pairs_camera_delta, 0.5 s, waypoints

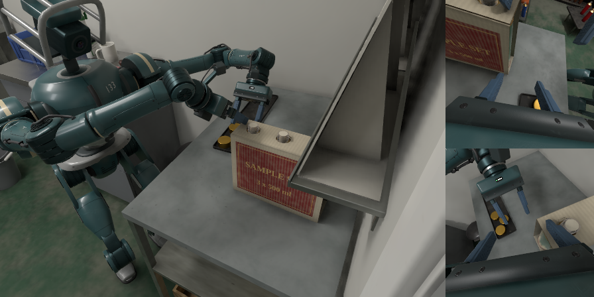R 16 -99 815, 54 21 81, 72 38 -58, 105. L 69 -82 913, -28 96 -2, -88 -25 41, 66. Base. Camera 656, -6 -78 -63

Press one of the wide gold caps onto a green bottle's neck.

R: position x=+0 y=+2 z=+1 rotation rx=+0.4 ry=-0.2 rz=+1.0 | L: position x=-53 y=+2 z=+94 rotation rx=+1.6 ry=+9.3 rz=+7.6 | base forward=+0 left=+0 turn_left=+0.0
